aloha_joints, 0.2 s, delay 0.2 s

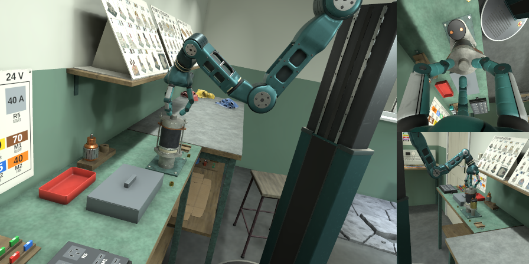R joints 27 19 106 -30 -96 -141, 431 -242 229, 0 0 -100, -21 98 0, 40, tips 0 -28 152, 25 14 152, -25 14 153. Torso joints 836. Base. Camera 746 627 462, -42 -85 -31, -91 38 18
[0.476, 0.332, 1.844, -0.522, -1.677, -2.452, 0.27, 0.000, -0.028, 0.152, 0.025, 0.014, 0.152, -0.025, 0.014, 0.153, 0.836, 0.000, 0.000, 0.000]

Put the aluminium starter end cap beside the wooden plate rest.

[0.475, 0.297, 1.827, -0.519, -1.618, -2.427, 0.27, 0.000, -0.028, 0.153, 0.025, 0.014, 0.152, -0.024, 0.015, 0.153, 0.836, 0.000, 0.000, 0.000]
